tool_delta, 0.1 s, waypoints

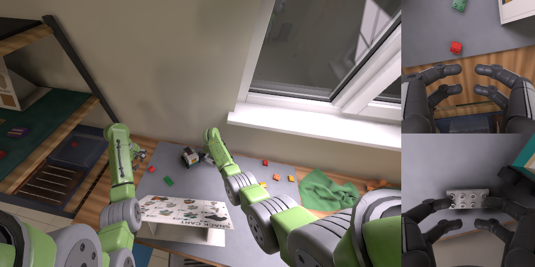R 64 859 467, 3 100 5, -85 0 52, 47, tips 18 -32 131, 18 31 131, -18 17 127, -18 -17 127. L -332 723 367, 0 100 0, -41 0 -91, 18, tips 19 17 131, 18 -17 130, -18 -17 130, -18 17 130. Base. Camera 883, 0 79 61, 100 0 0

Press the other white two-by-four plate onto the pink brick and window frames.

R499500485500500499486t500509496i500486495m500500499r500500500 L501500500500500500499t500500500i500500500m500500500r500500500 B500500500
